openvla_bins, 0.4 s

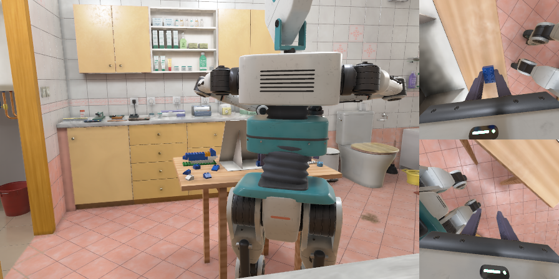R 441 76 1290, 1 98 19, 78 -13 61, 46. L 259 113 1497, 2 98 20, 12 20 -97, 30. Base. Camera 475, -1 -98 -19

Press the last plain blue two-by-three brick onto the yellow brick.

128 128 128 128 128 128 92 80 76 112 127 125 127 0 128 128 128
